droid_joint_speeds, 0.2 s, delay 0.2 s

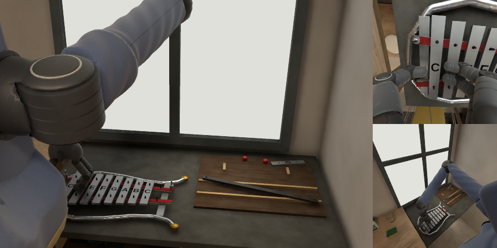R joints 102 13 -127 118 -56 -5 -82, 572 3 43, 0 -1 -100, 2 -100 1, 34, tips 0 -28 158, 15 28 160, -15 28 160. Torso joints 756. Base. Camera -580 -538 827, 90 11 -41, 13 -99 2

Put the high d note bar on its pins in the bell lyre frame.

[0.07, 0.03, 0.05, 0.05, -0.04, 0.07, 0.03, 0.79, 0.000, 0.000, 0.000, 0.000, 0.000, 0.000, 0.000, 0.000, 0.000, -0.001, 0.000, 0.000, 0.00]
